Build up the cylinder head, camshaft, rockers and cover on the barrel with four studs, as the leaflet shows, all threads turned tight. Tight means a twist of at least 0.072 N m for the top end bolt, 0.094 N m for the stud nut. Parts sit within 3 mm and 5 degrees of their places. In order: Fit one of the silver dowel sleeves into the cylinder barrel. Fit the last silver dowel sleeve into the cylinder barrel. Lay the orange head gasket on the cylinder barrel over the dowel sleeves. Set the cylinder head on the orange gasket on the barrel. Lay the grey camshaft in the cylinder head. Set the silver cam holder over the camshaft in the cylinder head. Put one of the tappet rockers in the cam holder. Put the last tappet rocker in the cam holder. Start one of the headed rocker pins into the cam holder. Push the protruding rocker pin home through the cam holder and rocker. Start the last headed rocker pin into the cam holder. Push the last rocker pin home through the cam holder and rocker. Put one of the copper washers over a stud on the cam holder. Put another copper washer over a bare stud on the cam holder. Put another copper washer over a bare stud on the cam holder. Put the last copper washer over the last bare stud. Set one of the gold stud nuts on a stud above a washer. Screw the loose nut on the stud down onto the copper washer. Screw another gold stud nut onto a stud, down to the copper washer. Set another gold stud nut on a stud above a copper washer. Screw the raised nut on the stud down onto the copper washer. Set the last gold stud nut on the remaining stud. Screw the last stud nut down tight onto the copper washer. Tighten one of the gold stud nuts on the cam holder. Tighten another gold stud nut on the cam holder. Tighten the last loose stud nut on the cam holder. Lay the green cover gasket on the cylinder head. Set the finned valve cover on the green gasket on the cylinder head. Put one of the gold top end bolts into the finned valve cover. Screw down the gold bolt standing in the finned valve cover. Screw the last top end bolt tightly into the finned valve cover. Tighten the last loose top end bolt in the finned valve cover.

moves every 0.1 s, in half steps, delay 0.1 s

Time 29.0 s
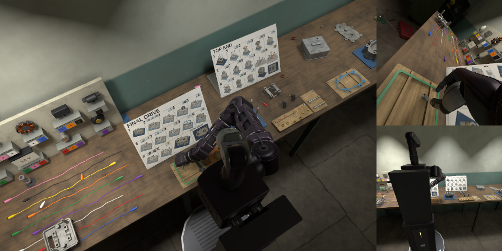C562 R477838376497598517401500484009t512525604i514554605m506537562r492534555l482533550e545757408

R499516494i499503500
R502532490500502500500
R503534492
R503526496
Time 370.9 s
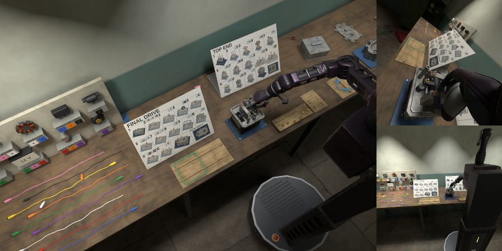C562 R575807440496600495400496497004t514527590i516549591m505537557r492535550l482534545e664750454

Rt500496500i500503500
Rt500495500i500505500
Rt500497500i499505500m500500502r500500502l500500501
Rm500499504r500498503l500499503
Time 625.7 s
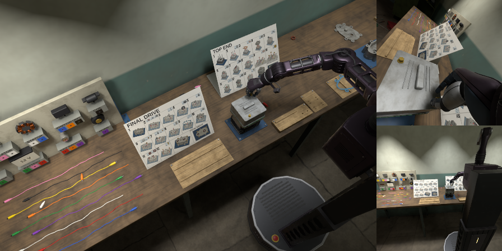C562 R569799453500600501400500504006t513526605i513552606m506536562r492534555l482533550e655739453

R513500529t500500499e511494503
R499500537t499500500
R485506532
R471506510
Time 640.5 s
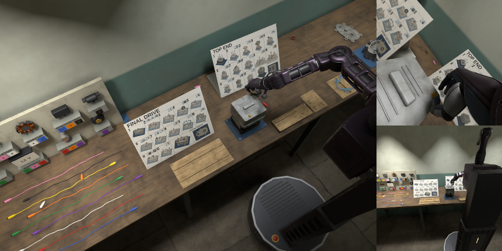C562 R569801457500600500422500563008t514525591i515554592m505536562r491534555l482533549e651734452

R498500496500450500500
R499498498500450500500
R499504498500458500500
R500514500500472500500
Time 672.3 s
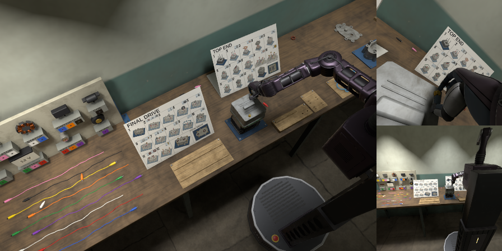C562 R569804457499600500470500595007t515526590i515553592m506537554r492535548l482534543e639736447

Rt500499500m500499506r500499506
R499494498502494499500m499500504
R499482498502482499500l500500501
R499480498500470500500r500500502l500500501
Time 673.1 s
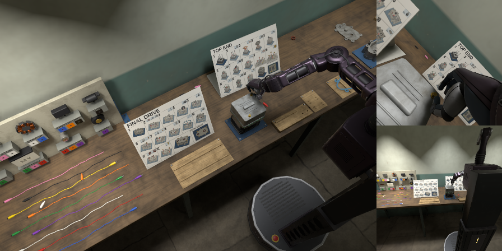C562 R569800457500600500438500578008t515525590i515554592m505536562r492534555l482533548e646733451

R499496498500448500500l500500501
R499496498500448500500
R499494498500448500500e514480506
R499496498500448500500l501500501
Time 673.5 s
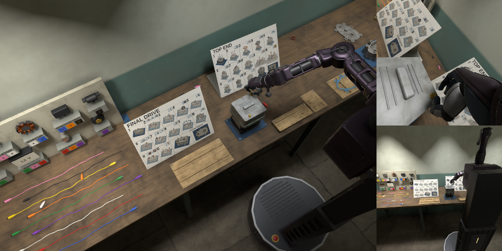C562 R569799457500600500412500548008t515525590i515554592m505536562r492534555l482533549e651730453

R499496498500448500500
R499494498500448500500
R497494499500448500500
R499494498500460500500
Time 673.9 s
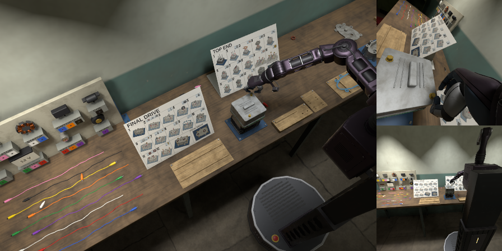C562 R569798457500600500401500511008t515525590i515554592m505536562r492534555l482533550e652726453

R500498496500480500500
R500500496
hold
hold
R498510496502514499500
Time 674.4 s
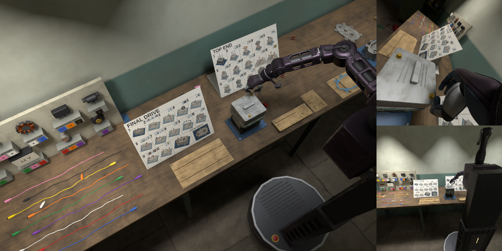C562 R568798457500600500400500498008t515525590i515554592m505536562r492534555l482533550e653729453

R498520496502528499500e484476495
R498522496500522500500e484486495
R498522496500510500500e489504497
R501514497e495504498
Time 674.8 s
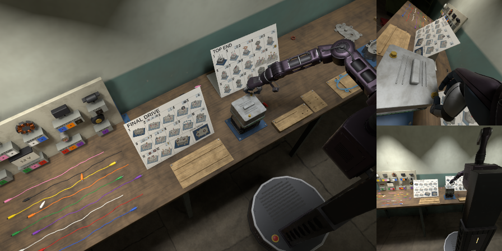C562 R568801457500600500401500511008t515525590i515554592m505536562r492534555l482533550e650726453

hold
hold
hold
hold
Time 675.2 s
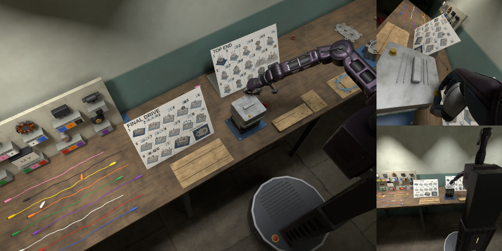C562 R568803457500600500401500512008t515525590i515554592m505536562r492534555l482533550e649726452

hold
Rt500504500i501495500
hold
Ri500495500
Ri500495500
Rt500501501i499500500
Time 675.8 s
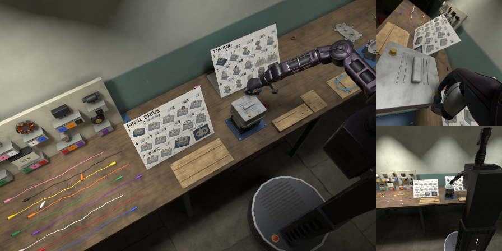C562 R568803457500600500401500512002t515529590i515550592m505536562r492534555l482533550e649727452

Rt500502500
Rt500501499i501496498
Rt501508495i502488494m500500498r500500498l500500498
Rt502513492i504483490m500500497
Rt502514491i504483488r500500497
R501500497500508500500t502516491i504483488m500500497l500500498
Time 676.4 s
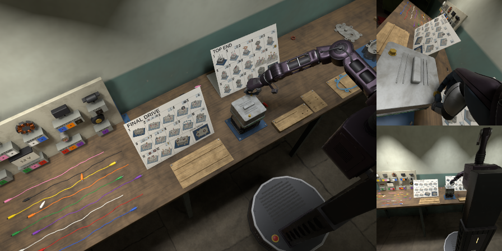C562 R568803457500600500401500512000t515530590i515548592m505536560r492534553l482533548e649726452

R501500497500520500500r500500498
R501500497500528500500m500500497r500500498l501500498
R501500497500532500500r500500498l501501498
R501500497500534500500
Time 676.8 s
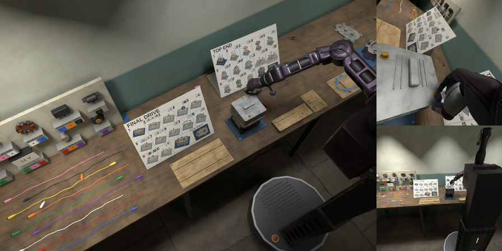C562 R568803457500600500404500528000t514530590i515548592m505536557r492534551l483533546e649726452

R501500497500532500500m500500498r500500498l500500498
R501500497501532502500
R501500497501532502500
R501500497500532500500m500501498r499501499l500501499
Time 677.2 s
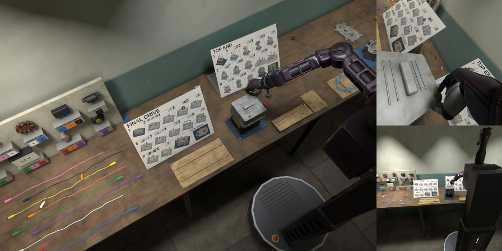C562 R568803457500600500414499550000t514530590i515548592m505536555r492534549l482534544e650729452

R500500496500532500500e488504495
R500500496500532500500
R500500496500532500500
R501500497500524500500r500501499l500501499
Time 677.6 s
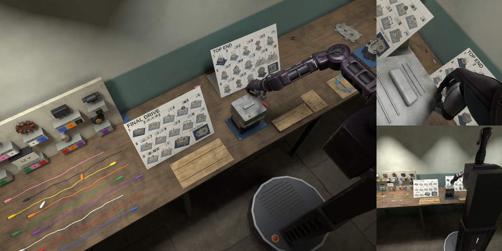C562 R569803457500600500428500570000t514530590i515548592m505537553r491534548l482535543e647731451

R501500497500512500500
hold
hold
hold
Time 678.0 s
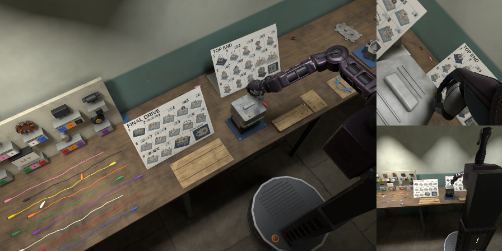C562 R569803457500600500435500576000t514530590i515548592m505537553r491535547l482536543e646732451

hold
R500500496502508499500
R500500496502516499500
R500500496500518500500
R500500496500518500500
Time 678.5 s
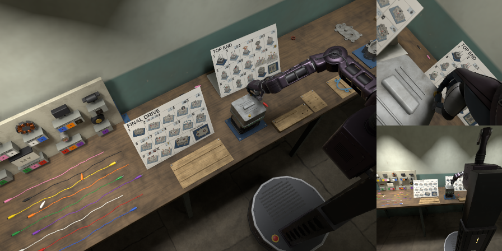C562 R569803457500600501440499580000t514530590i515548592m505537553r492535547l482536543e645733450

R500500496500520500500
R500500496500520500500e483498493
R500500496500520500500
R500500496500518500500
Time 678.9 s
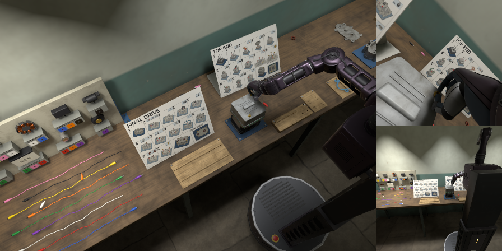C562 R569803457500600501453500588000t514530590i515548592m505537553r492535547l482536543e642733449

R500500496500520500500
R500500496500520500500
R500500496500518500500
R500500496500516500500
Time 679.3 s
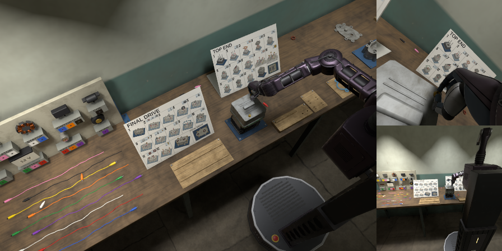C562 R569803457500600500466500594000t514530590i515548592m505537553r492535547l482536543e639734448

R500500496500512500500
hold
hold
hold
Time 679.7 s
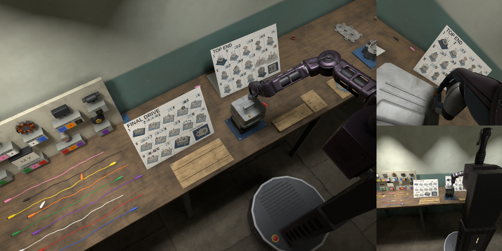C562 R569803457500600500473500596000t514530590i515548592m505537553r492535547l482536543e638735447

hold
R500498496
Re497488499
R500496496
Re497484499
R500494496
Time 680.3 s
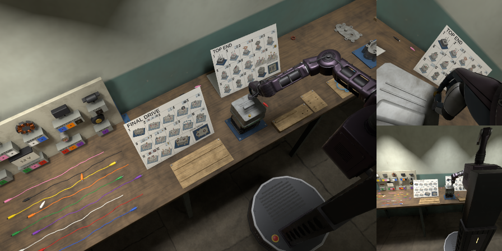C562 R569803457500600500473500596000t514530590i515548592m505537553r491535547l482536543e637733446

hold
hold
Rt504516490r500501499
hold
hold
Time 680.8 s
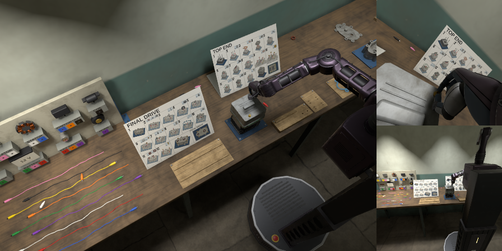C562 R569803457500600500473500596000t514530590i515548592m505537553r492535547l482536543e637732446

R500498496
hold
hold
hold
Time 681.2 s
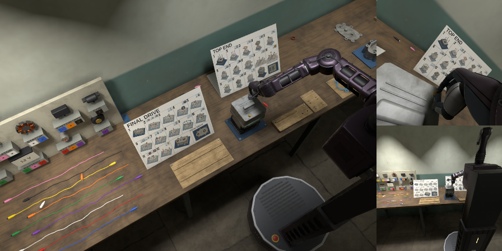C562 R569803457500600500473500596000t515530590i515548592m505537553r492536547l482536542e637732446

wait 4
Rt503511494i503487492
Rt501503498i501496498
Rt500499500i500501500
Rt500496500i500504500
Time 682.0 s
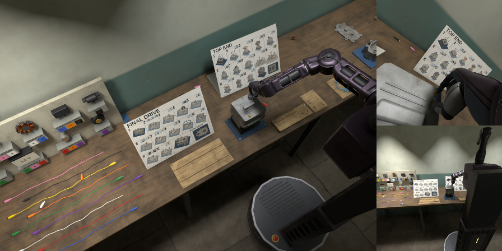C562 R569803457500600500473500596000t515530590i515548592m505537553r492536547l482536542e637732446

Rt500495500i500505499
R499500498
Rt500498500m500500501r500499501l500499501
Rm500499505r500497503l501498502
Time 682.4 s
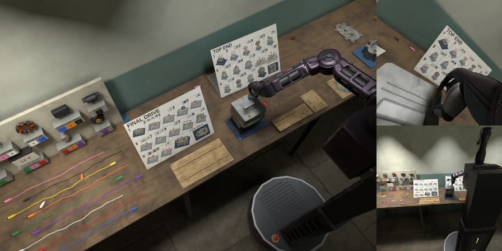C562 R569803457500600500473500596007t515526590i515553592m505537553r492536547l482536542e637732446

Rm500498506r500500504l501498504
R501496497m500499506r500499503l500499503
R499492498500498500500m500500505r500500505l500499505
R499486498500488500500
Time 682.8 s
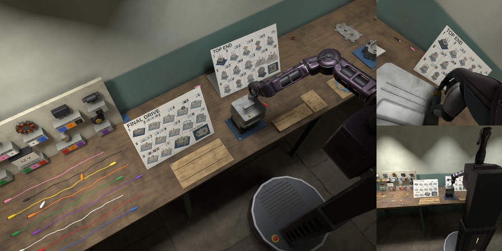C562 R569803457500600500473500596007t515525590i515554592m505536559r492534551l482533546e637732446

R499482498500478500500m500501502r500500504
R501488497500464500500
R499494498500454500500l500500501
R500498500500450500500e528490515
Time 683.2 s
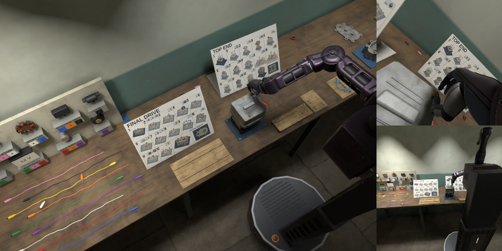C562 R569800457500600500453500588008t515525590i515554592m505537562r492534555l482533549e640730448

R499500498501452502500
R499500498501450502500
R499500498500450500500e522484509
R499500498500452500500
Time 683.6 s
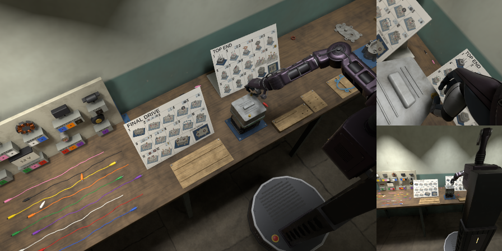C562 R569801457500600501424500565008t515525590i515554592m505537562r492534555l482533550e647728451

R499500498500452500500
R501500497499450498500
R499500498500454500500
R499510498500466500500
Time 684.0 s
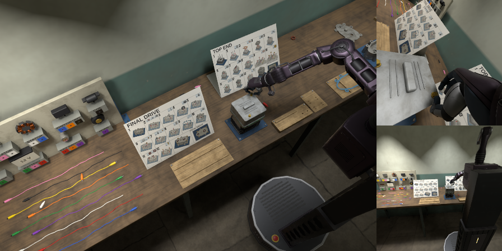C562 R569801457500600500406500533008t515525590i515554592m505537562r492534555l482533550e649725452

R499518498500480500500
R498512496
hold
R501500497502500499500
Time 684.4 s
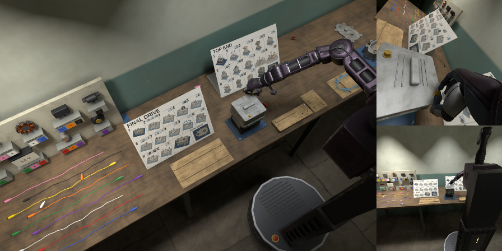C562 R568803457500600500402500521008t515525590i515554592m505537562r492534555l482533550e648725452

hold
hold
R498498496i500499500
R498498496t500504500i500495500
hold
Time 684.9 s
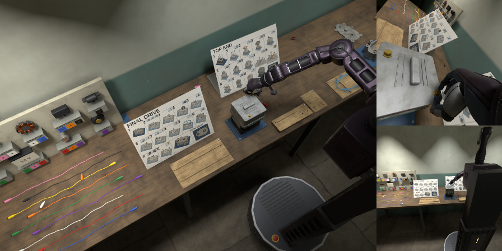C562 R568803457500600501402500521007t515525590i515553592m505537562r492534555l482533550e648725452

Ri500495500
Ri501495500
Rt500502501i500500499
Rt500498500i500499499
Rt500505496i501492495m500500499r500500499l500500499
Rt502512493i503486492m500500497r500500497l501500498
Rt502515491i504483489
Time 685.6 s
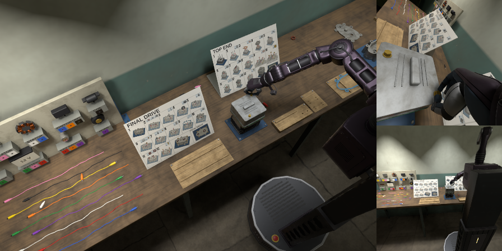C562 R568803457500600501402500521002t515529590i515549592m505537562r492534555l482533550e648725452

Rm500500497l501500498
R501500497500508500500t502516492i504483489m500500497r500500498l501500498
R503500496500520500500r500500498
R503500496500530500500m500500497r500500498l500500498
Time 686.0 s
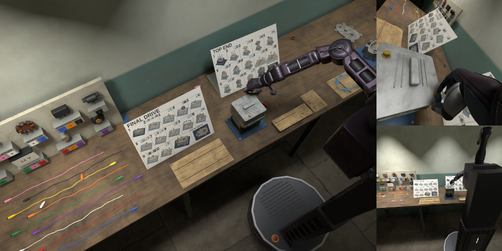C562 R568803457500600500403500523000t515530589i515548592m505537558r492534552l483533547e648725452

R503500496500532500500i504483488r500500498l500500498
R501502497500534500500
R501500497501534502500t503515491m500500498r500500498l500501498
R501500497501532502500
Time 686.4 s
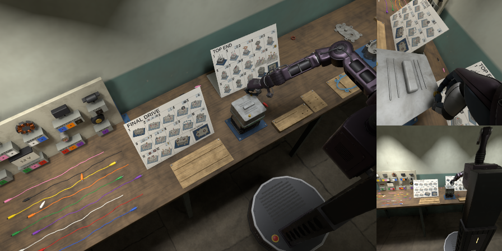C562 R568803457500600500411500545000t514530590i515548592m505537555r492534550l483533545e649728452

R501500497500532500500
R501500497500532500500m500501499r500501499l500501499
R503500496500532500500
R503500496500534500500e486504494
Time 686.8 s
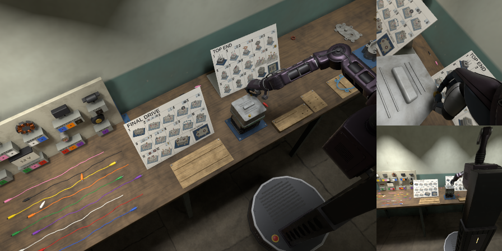C562 R569803457500600500424500565000t514530590i515548592m505537554r492534548l482534544e648731452

R500500496500534500500
R500500496500524500500r499501499l500501499
hold
hold
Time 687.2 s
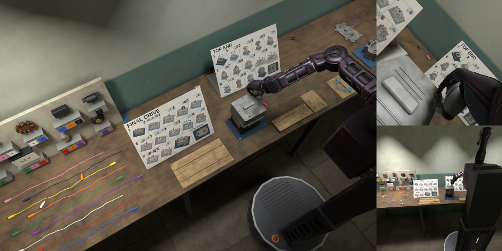C562 R569803457500600500441500580000t514530590i515548592m505538553r492535548l482535543e645732450

hold
hold
R501500497500508500500
R501500497502516499500
R500500496502518499500
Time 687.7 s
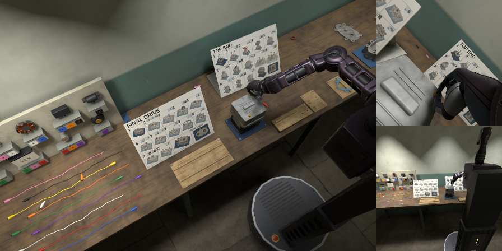C562 R569803457500600500443500582000t514530590i515548592m505538553r491535547l482535542e644732450

R500500496500518500500
R500500496500518500500
R502500495500518500500
R502500495500518500500
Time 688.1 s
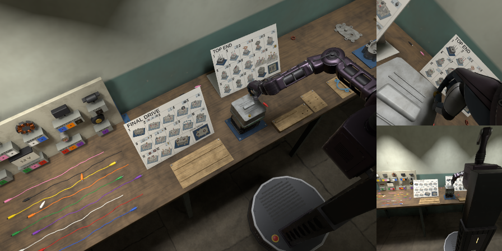C562 R569803457500600501454499589000t513530590i515548592m505538553r491535547l482535542e642734449

R500500496500518500500e487500493
hold
R500500496500504500500
hold
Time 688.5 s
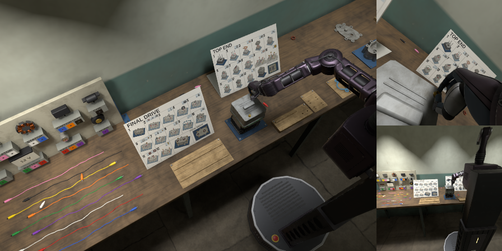C562 R569803457500600501464499593000t513530590i515548592m505538553r491535547l482535542e639734448

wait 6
Rt503508496i502490494
Rt500499500i500499500
Rt500498500i500502500
Rt500495500i500504500
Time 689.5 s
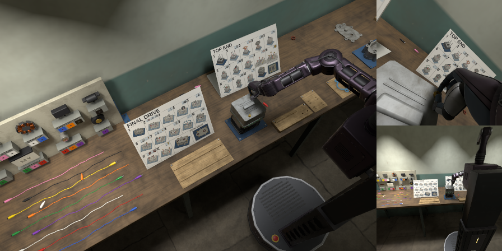C562 R569803457500600500465500594001t513530590i515549593m505538553r491535547l482535542e639734447

Ri500504499
R502500499t500498500
Ri499502500m500499502r500500501l500499501
Rt501500500m500500505r500498503l500498504
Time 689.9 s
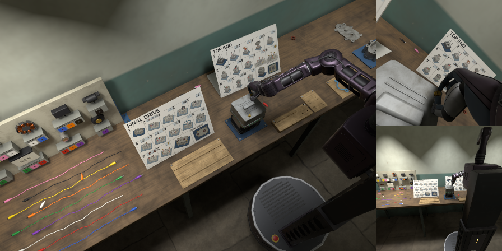C562 R569803457500600500465500594007t513526590i515553592m505538553r491535547l482535542e639734447

Rm500500505r500499505l500499503
Rm500500505r500499503l501498503
R498494496500494500500m500499504r500500502l501499504
R498484496500482500500m500499504r500500502
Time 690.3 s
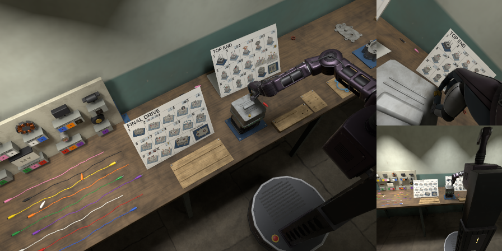C562 R569803457500600500464500593007t514526590i515554592m505537559r491534551l482533546e639734447

R501482497500468500500m500500502
R502490499500454500500i500500499m500500501r500500502
R499496498500446500500m500500501r500500502l500500501e528484515
R499498498500446500500
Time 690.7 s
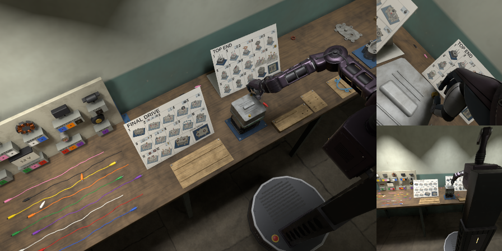C562 R569801457500600500440500580007t514526590i515554592m505536562r491534553l482533549e644732450

R499498498500448500500r500500502
R497498499500446500500r500500501
R499498498500446500500e512480505
R499498498500444500500
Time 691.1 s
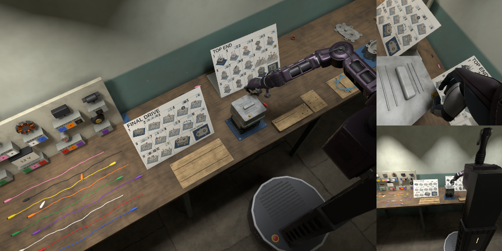C562 R569801457500600500413500550007t514526590i515554591m505536562r491534555l482533550e649729452

R499500498500446500500
R499498498500448500500
R499502498500454500500
R496512497500466500500
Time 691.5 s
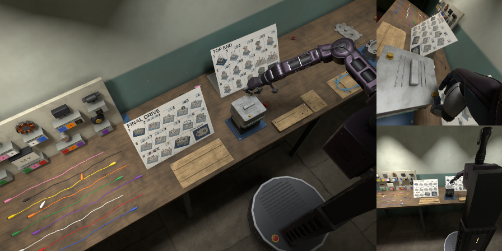C562 R569801457500600500401500513007t514526590i515554591m505536562r491534555l482533550e650724453

R498516496500480500500
R501510497
hold
hold
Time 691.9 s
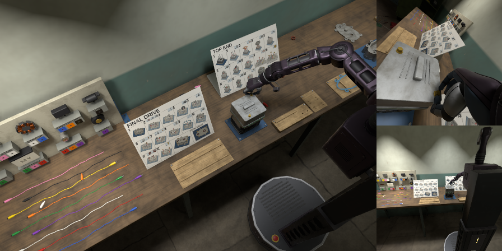C562 R568803457500600500400500500007t514526590i515554591m505536562r491534555l482533550e650729453

hold
hold
Rt501504500i501495500
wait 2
Rt500502501i500499500
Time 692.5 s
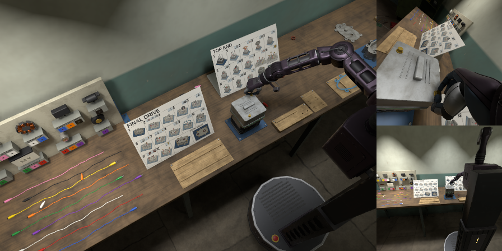C562 R568803457500600500400500500002t515529590i515550592m505536562r491534555l482533550e650729453

Ri500501500
Rt500502500
Rt501503497i501494497m500500499r500500499
Rt501509493i502487493m500500497r500500498l501500498
Rt502514490i503483489
Rt502514492i503484490m500500497r500500498
R501498497500504500500t502515491m500500497r500500498l501500498
